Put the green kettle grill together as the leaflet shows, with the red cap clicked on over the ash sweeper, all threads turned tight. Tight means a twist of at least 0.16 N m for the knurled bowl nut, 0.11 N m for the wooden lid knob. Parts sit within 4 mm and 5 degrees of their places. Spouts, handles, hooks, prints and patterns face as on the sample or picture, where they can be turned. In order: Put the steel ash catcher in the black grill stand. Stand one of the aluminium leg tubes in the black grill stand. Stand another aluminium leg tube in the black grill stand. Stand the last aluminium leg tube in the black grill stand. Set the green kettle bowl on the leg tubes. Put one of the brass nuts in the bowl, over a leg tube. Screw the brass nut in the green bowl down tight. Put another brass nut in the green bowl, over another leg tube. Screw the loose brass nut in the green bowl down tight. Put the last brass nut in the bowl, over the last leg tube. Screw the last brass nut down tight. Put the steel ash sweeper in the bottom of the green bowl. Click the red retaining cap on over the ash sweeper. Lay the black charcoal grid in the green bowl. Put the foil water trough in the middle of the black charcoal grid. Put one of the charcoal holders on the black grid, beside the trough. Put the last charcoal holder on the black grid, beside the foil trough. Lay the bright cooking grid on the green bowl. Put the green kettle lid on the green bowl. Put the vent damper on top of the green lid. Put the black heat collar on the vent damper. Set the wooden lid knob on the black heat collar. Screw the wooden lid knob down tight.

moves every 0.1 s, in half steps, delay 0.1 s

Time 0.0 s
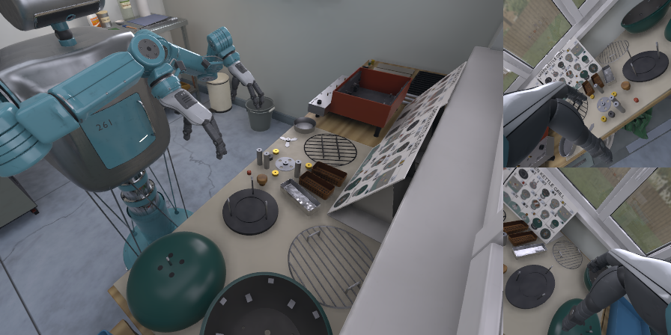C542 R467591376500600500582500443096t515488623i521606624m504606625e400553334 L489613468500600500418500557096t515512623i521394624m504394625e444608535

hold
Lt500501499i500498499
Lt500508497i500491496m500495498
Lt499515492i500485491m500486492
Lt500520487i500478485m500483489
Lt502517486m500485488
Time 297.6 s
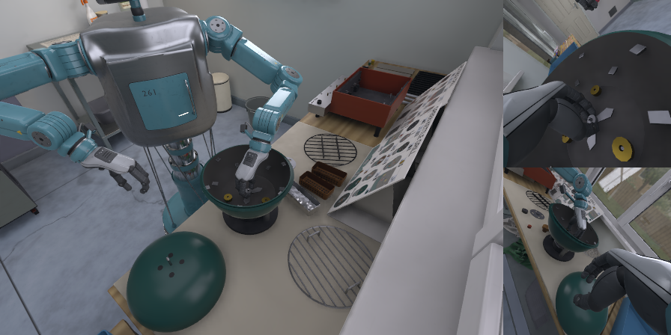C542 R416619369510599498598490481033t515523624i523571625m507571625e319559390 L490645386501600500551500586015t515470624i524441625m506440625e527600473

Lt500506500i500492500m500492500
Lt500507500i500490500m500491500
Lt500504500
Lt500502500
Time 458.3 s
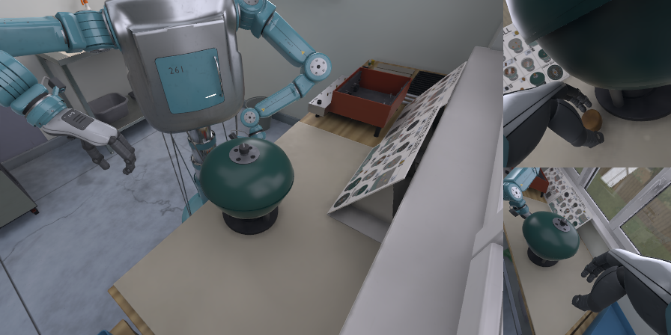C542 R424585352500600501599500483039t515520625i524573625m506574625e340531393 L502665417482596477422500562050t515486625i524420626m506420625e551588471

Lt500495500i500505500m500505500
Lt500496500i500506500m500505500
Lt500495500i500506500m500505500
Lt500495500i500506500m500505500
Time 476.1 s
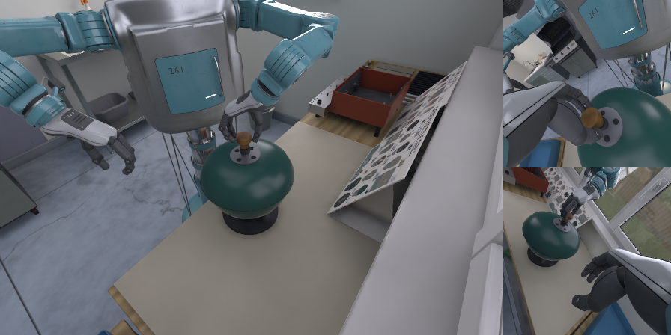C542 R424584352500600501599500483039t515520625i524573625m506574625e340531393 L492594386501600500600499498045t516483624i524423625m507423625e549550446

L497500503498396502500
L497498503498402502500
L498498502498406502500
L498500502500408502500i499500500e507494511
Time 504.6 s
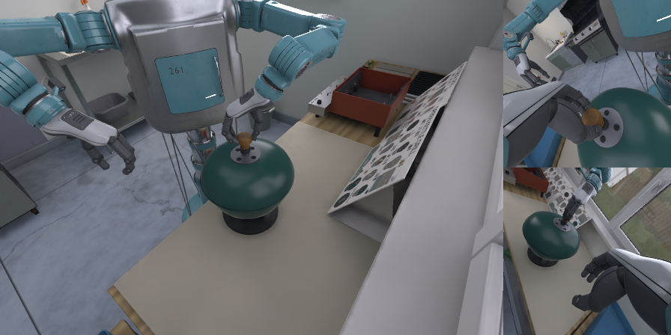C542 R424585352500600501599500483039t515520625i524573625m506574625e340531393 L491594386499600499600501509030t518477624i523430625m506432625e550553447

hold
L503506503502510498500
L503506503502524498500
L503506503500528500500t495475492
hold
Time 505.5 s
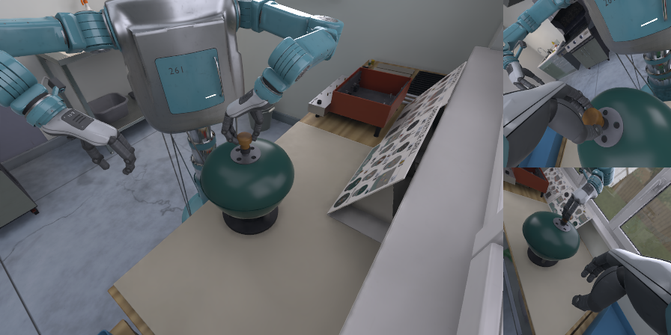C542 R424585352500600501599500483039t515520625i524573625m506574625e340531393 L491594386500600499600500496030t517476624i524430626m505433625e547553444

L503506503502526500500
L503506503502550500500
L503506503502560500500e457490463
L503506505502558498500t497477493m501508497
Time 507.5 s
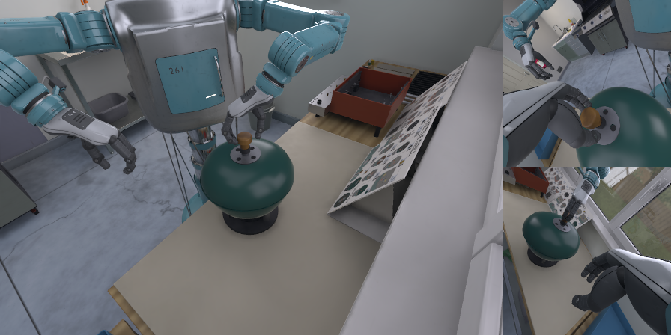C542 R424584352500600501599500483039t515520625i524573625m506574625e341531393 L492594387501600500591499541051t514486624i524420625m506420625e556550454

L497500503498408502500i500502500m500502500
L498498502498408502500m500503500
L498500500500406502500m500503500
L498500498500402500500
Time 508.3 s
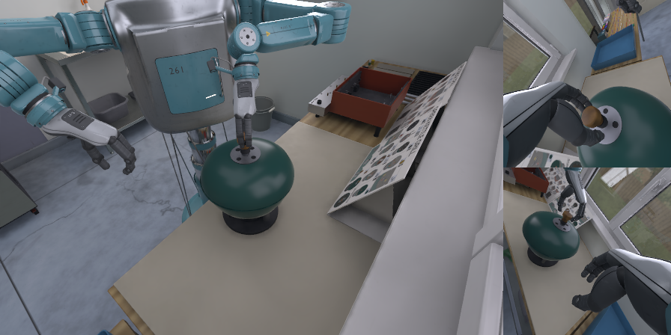C542 R424585352500600501599500483039t515520625i524573625m506574625e340531393 L491594388500600500475500597047t515484625i524422625m507422625e549547445

L502502498500484500500m500504501
Lt500496500m500504501
Lt500496500m500505500
Lt500496500m500506500
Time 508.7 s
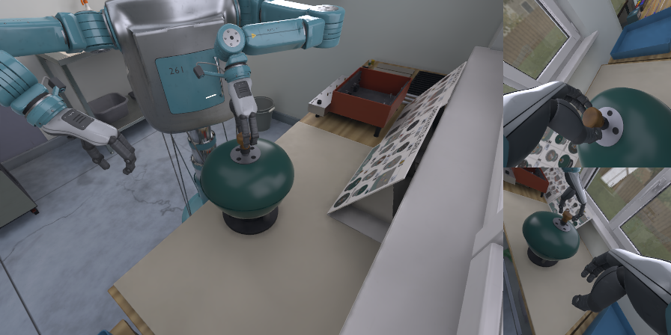C542 R424584352500600501599500483039t515520625i524573625m506574625e340531393 L491594387500600500461500592038t515478625i524423625m507427626e547547444

Lt500496500m500501500
L498500500500502500500t500497499i500502500m500502499
L498504500500520500500t501488497i500507499m500507497
L500506500500544500500t502479493i499511498m499512495
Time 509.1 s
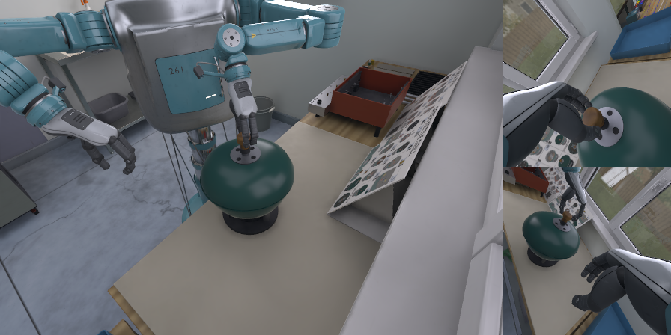C542 R424585352500600501599500483039t515520625i524573625m506574625e340531393 L491594387500600500466500594033t516475624i524425625m506429625e548547445

L500506500500556500500t502476492i499511498m499514495
L500504500500556500500t500477493
L498504500500538500500t496477493i499511498
Lt493478493i499512498e509496510
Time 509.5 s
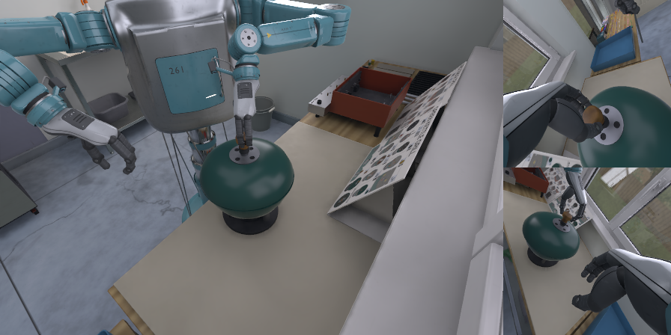C542 R424585352500600501599500483039t515520625i524573625m506574625e340531393 L492595387500600499500501600029t523473624i523426625m505432624e554548451

L498504500t491478493m501511497
hold
Lt489478493
L500502500t495488497i500507499m501506498
L500500500t500499500i500501500m500501500
L500498500t500501500i500499500m500499500
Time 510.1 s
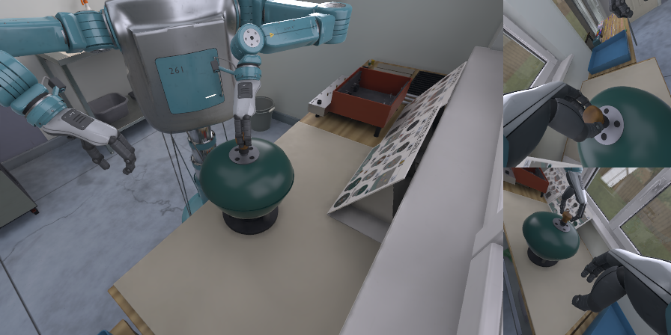C542 R424585352500600501599500483039t515520625i524573625m506574625e340531393 L491595387500600499501501600030t523473624i523425625m505432625e554547451

L498498500t500501500i500498500m500498500
Lt499501500i500498500m500498500
Lt500502500i500498500m500497500
Lt497510500i500494500m501492500
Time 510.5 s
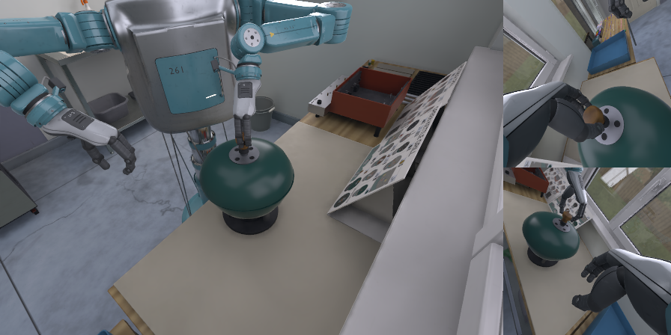C542 R424585352500600501599500483039t515520625i524573625m506574625e340531393 L491594387500600500502500600034t523475624i523423625m504429625e554547451

Lt495509500i500495500m502490500
Lt494508500i500498500m502494500
Lt495503500i501502500
L502494500
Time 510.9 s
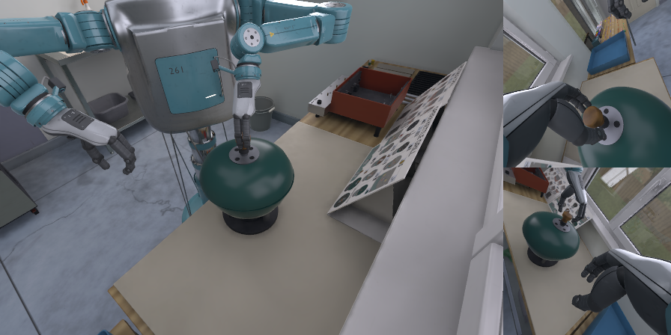C542 R424585352500600501599500483039t515520625i524573625m506574625e340531393 L491594387500600500502500600050t518485624i523419625m506420625e554547451

L502484500t498501500
L512474499500502500500
L528468498498502500500
L554474494492502502500
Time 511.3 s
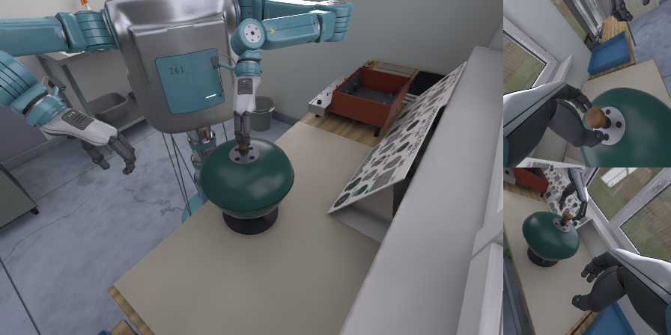C542 R424585352500600501599500483039t515520625i524573625m506574625e340531393 L493590387500600499503501600050t516486624i524420625m506420625e556545453

L578488490488504501500
L595510486486506501500
L603524485485506499500e538518576
L603534485485506499500e531516571
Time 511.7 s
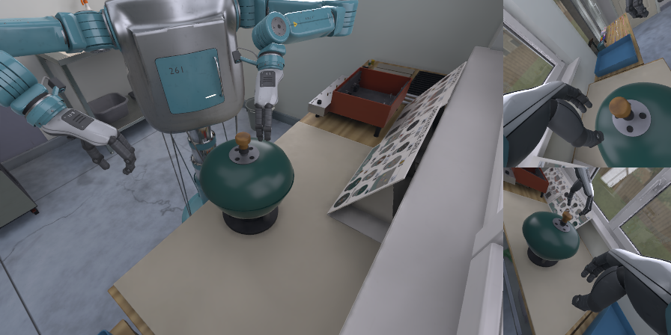C542 R424585352500600501599500483039t515520625i524573625m506574625e340531393 L507589385499600492505508600050t516486624i524421625m506420625e562547463

L601536485484506502500
L595538486486506501500
L590536488488504501500
L577530489490502500500
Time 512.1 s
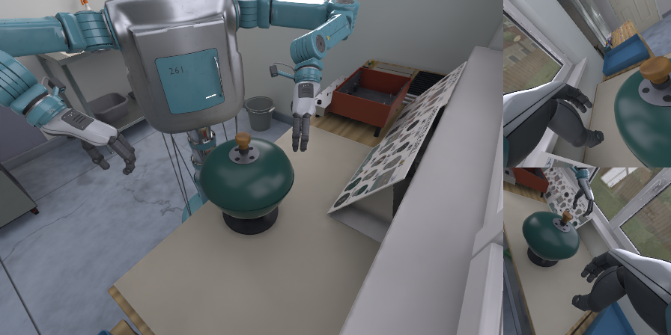C542 R424585352500600501599500483039t515520625i524573625m506574625e340531393 L528596381498598482510518598050t516486624i524421625m506420625e567551477

L563526490492502500500
L543518492494502501500
L528512496
L514506499
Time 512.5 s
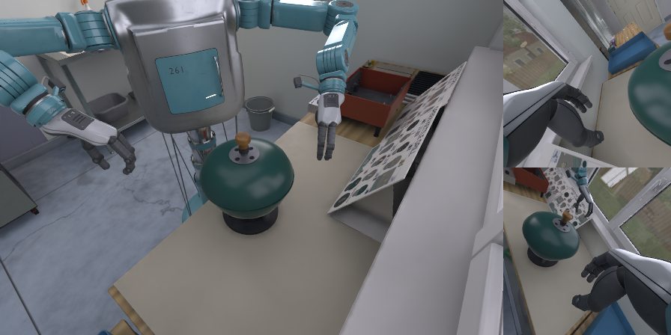C542 R424585352500600501599500483039t515520625i524573625m506574625e340531393 L541601379497597476511524596050t516486624i524421625m506420625e568553482

L504502499
hold
hold
hold
L488494503
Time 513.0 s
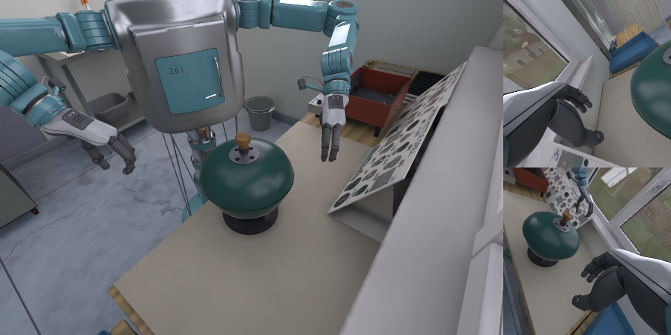C542 R424585352500600501599500483039t515520625i524573625m506574625e340531393 L543602378497597476511524596050t516486624i524421625m506420625e568553482

L472488504502500500500
L446478506506500499500
L424470507508500498500
L408462511512500497500e491480461
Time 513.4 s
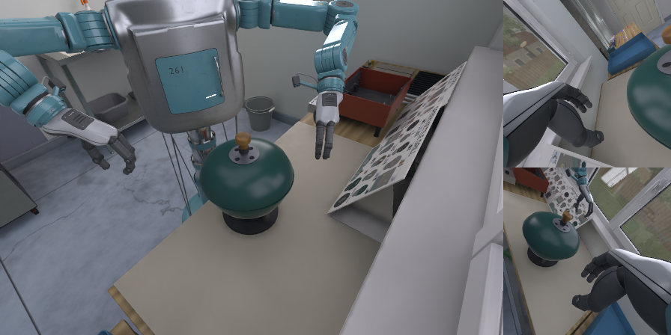C542 R424585352500600501599500483039t515520625i524573625m506574625e340531393 L537600379497597478511523597050t516486624i524421625m506420625e568552481

L398460513514500499500e486474448
L396458511516500498500e482472440
L398462511516500498500e474474432
L402466512514500499500
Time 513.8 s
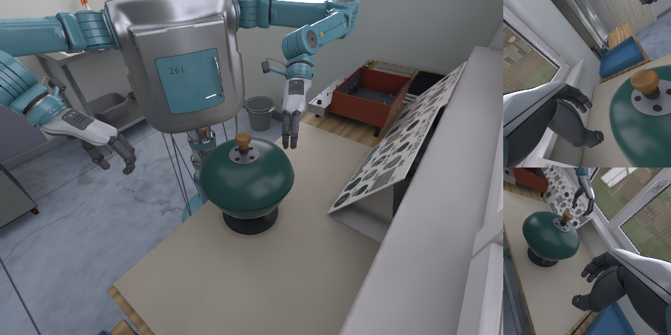C542 R424585352500600501599500483039t515520625i524573625m506574625e340531393 L517592382499599487511513598050t516486624i524421625m506420625e565548471

L408472511514500499500
L418482510512502499500
L430492510510500500500
L450500507506500501500
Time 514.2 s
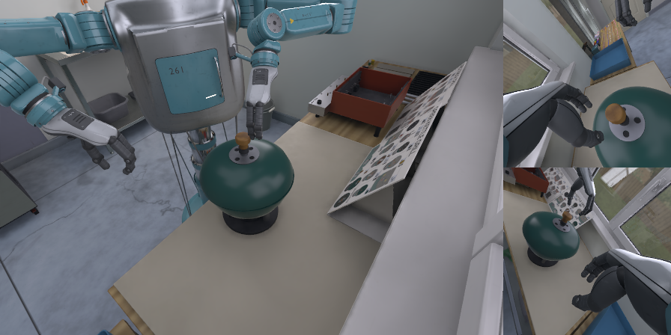C542 R424585352500600501599500483039t515520625i524573625m506574625e340531393 L496586385500600497512503599050t516486624i524421625m506420625e557543455

L468502503504500501500
L486504501
hold
L500502500
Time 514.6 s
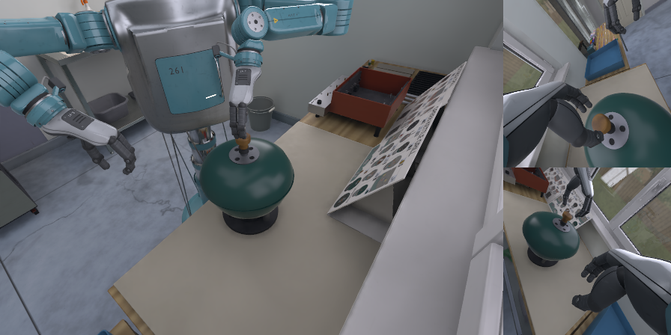C542 R424585352500600501599500483039t515520625i524573625m506574625e340531393 L490586386500600500512500599050t516486624i524421625m506420625e554543452

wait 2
L500502500
L500506500
L498512500
L498518500
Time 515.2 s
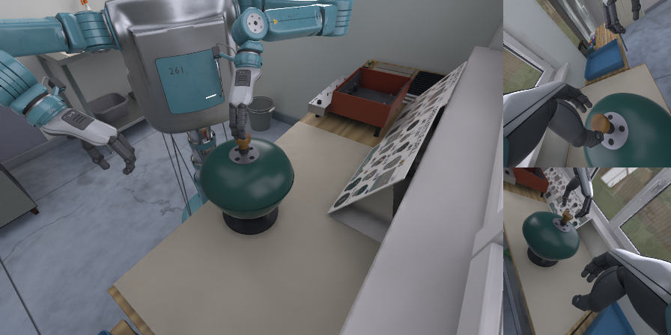C542 R424585352500600501599500483039t515520625i524573625m506574625e340531393 L490587386500600500512500599050t516486624i524421625m506420625e554544452

L498524500500502498500
L500526500e500506500
L500524500
L500518500
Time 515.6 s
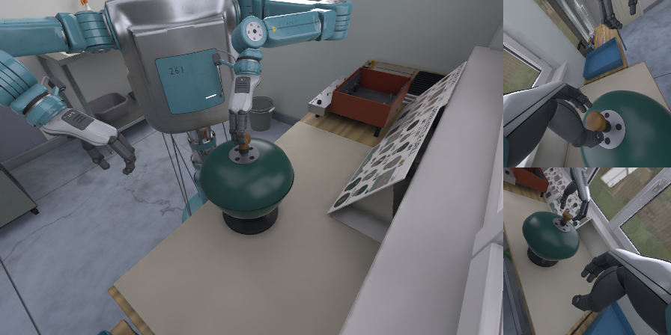C542 R424585352500600501599500483039t515520625i524573625m506574625e340531393 L490591386500600500513500599050t516486624i524421625m506420625e554545451

L500514502
L500506500
hold
hold
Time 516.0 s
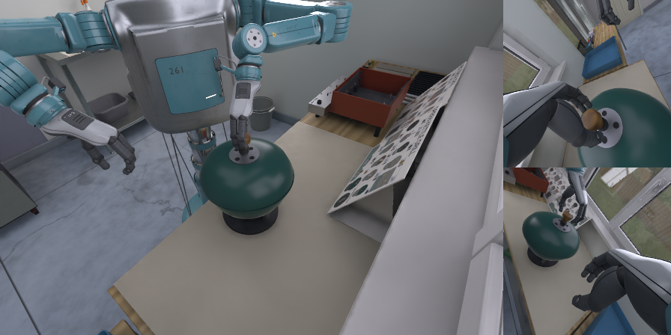C542 R424585352500600501599500483039t515520625i524573625m506574625e340531393 L490594386500600500512500599050t516486624i524421625m506420625e554547451

Lt499497500i500503500m500503500
Lt499495500i500505500m500505500
Lt500495500i500505500m500505500
Lt500496500i500505500m500505500
Lt500496500i500505500m500505500
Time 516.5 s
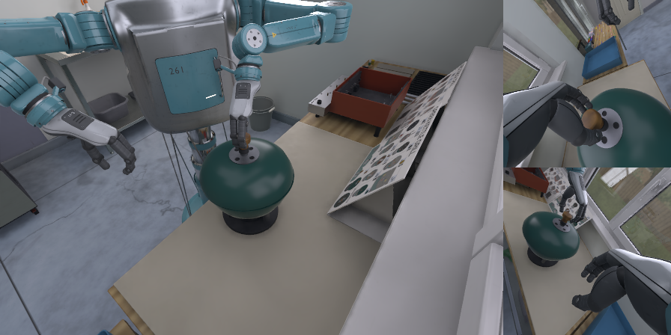C542 R424585352500600501599500483039t515520625i524573625m506574625e340531393 L490594386500600500512500599041t515481624i524425625m506425625e554547451

Li500505500m500505500
Lt500496500i500505500m500505500
Lt500496500i500506500m500501500
Li499502499m500502499
Lt501489498i499505499m500505498
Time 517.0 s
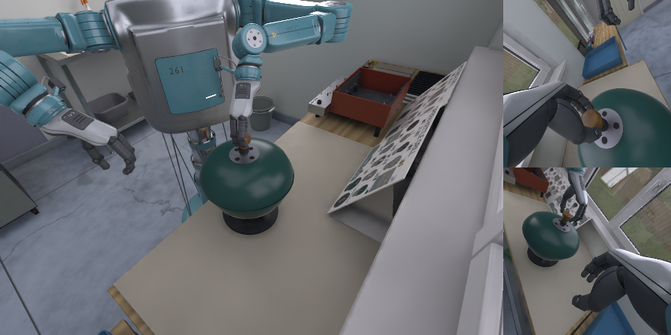C542 R424585352500600501599500483039t515520625i524573625m506574625e340531393 L490594386500600500512500599031t515477624i524431626m507430625e554546451

Lt502482496i498508498m500509497
Lt502481495i499510498
Lt502480495i499512497m499511497
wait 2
L500498500i498511497
hold
L502494500500498500500
L504492499500496500500
L504492499500494500500
L504492499500494500500
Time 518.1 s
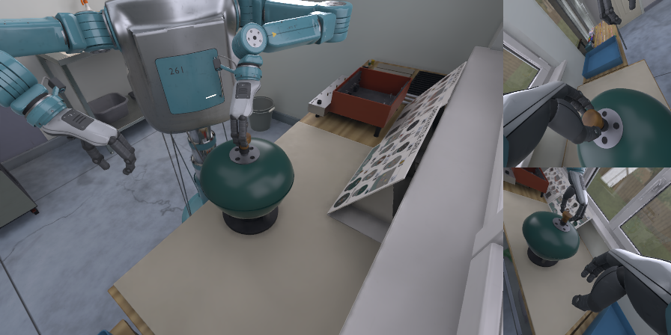C542 R424585352500600501599500483039t515520625i524573625m506574625e340531393 L490594386500600500511500599031t515477624i524431625m506431625e554546451

L502496500
L500500498
L500502500
L500502500t500485496i499508498m500507497
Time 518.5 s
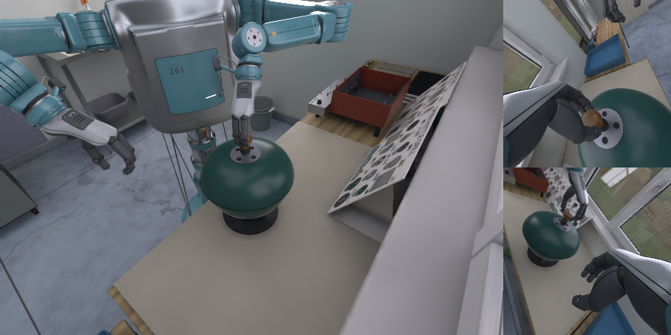C542 R424585352500600501599500483039t515520625i524573625m506574625e340531393 L491594386500600500509500600031t515477624i524432625m506431625e554546451

L500502500500498500500t500495499i500503499m500503499
Lt500501500i500499500m500499500
Lt500501500i500498500
Lt500501500i500498500m500498500
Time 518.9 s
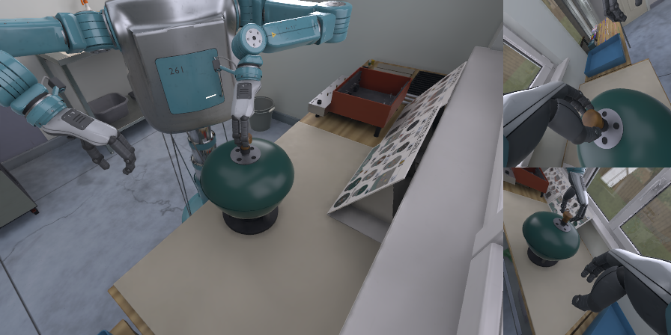C542 R424585352500600501599500483039t515520625i524573625m506574625e340531393 L491594386500600500508500600034t515479625i524430625m506430625e554547451

Lt500502500i500497500m500497500
Lt500505500i500494500m500494500
Lt500508500i500492500m500492500
Lt500505500
hold
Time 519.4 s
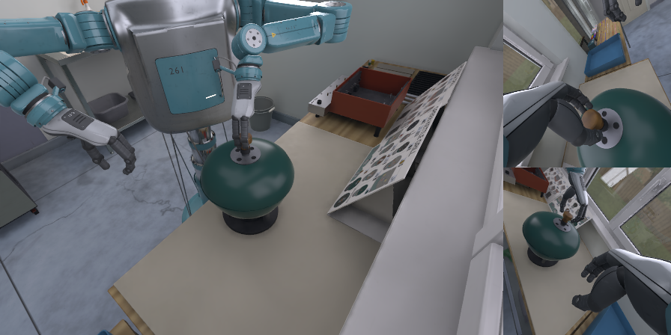C542 R424585352500600501599500483039t515520625i524573625m506574625e340531393 L491594386500600500508500600047t515485625i524423625m506422626e554547451

hold
Lm501500500
hold
Li499500500
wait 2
L500492500
L502482502
L512470499498500500500
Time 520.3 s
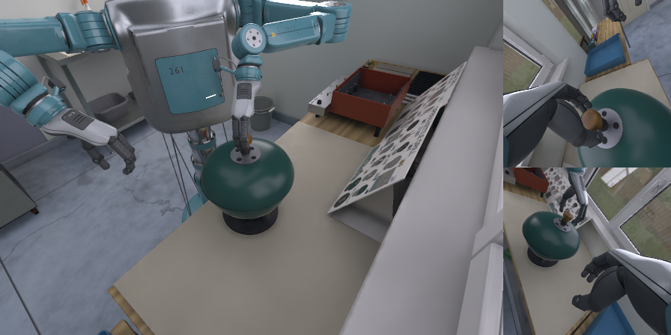C542 R424585352500600501599500483039t515520625i524573625m506574625e340531393 L491593386500600500508500600050t515486624i523421625m507421625e554546451

L528466498496502501500
L556474493492502502500
L580488490490502500500
L598508488486502501500e541510571
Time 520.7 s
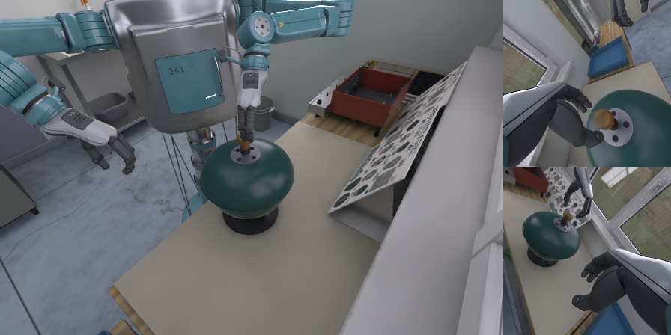C542 R424585352500600501599500483039t515520625i524573625m506574625e340531393 L499587385500600496509504600050t515486624i523421625m507421625e560545459

L604526489484502502500
L604536489484502502500
L600538489486502501500
L596538488486502501500
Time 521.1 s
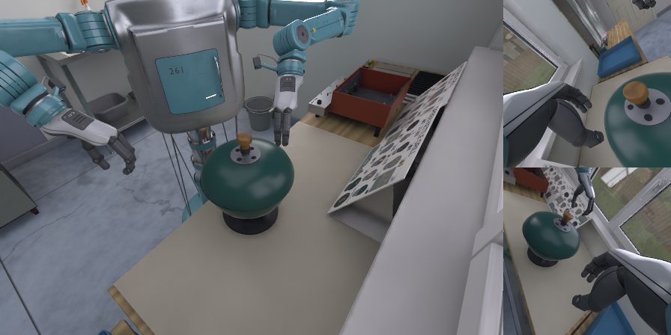C542 R424585352500600501599500483039t515520625i524573625m506574625e340531393 L518592382499599487510513599050t515486624i523421625m507421625e565548471

L590536490488502501500
L578532490490500500500
L564526492492500500500
L544520494494500501500
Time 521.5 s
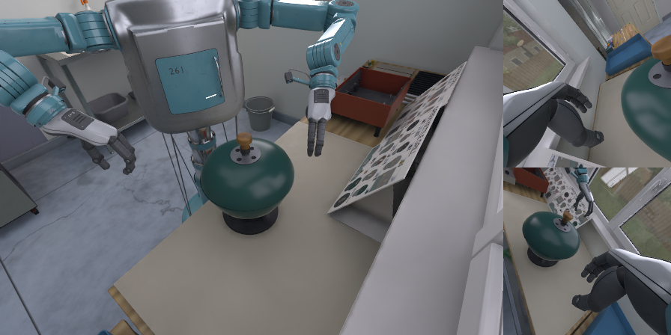C542 R424585352500600501599500483039t515520625i524573625m506574625e340531393 L536599380498598478511522597050t515486624i523421625m507421625e568552481

L528512496e501496506
L514506499
hold
hold
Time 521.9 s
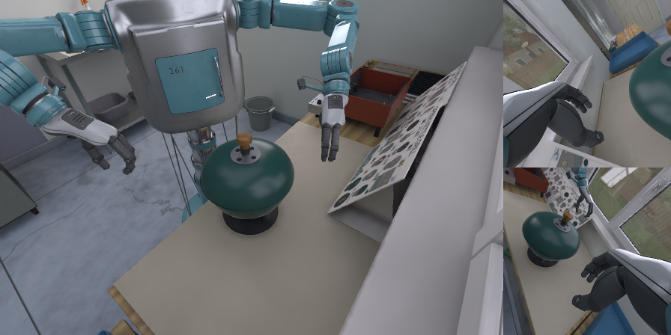C542 R424584352500600501599500483039t515520625i524573625m506574625e340531393 L543602379497597476511525596050t515486624i523421625m507421625e569552482

hold
hold
hold
hold
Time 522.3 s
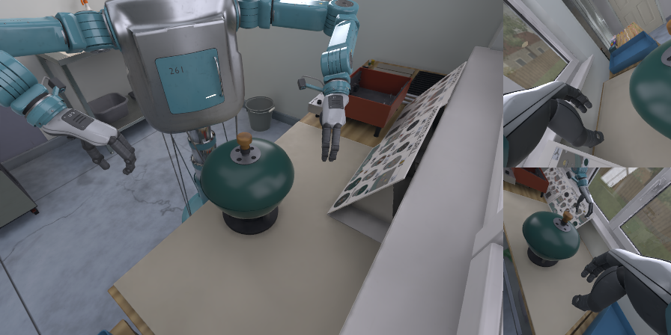C542 R424585352500600501599500483039t515520625i524573625m506574625e340531393 L543602379497597476511524596050t515486624i523421625m507421625e569552482

hold
hold
hold
hold
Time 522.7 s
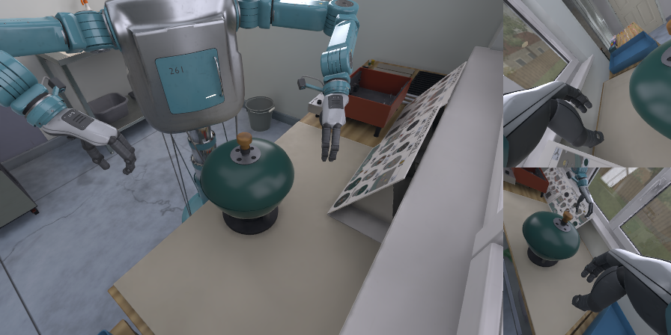C542 R424585352500600501599500483039t515520625i524573625m506574625e340531393 L543602379497597476511524596050t515486624i523421625m507421625e569552482

done
